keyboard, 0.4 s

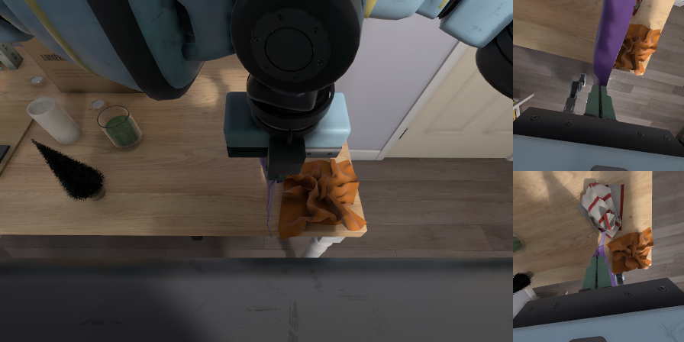R 23 294 398, 1 100 6, 100 -1 -1, 1. L 27 283 176, 0 100 9, 100 0 0, 2. Base. Head 0 58. Camera 1337, 0 85 53, 100 0 0

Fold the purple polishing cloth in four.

R> x1 L> z3
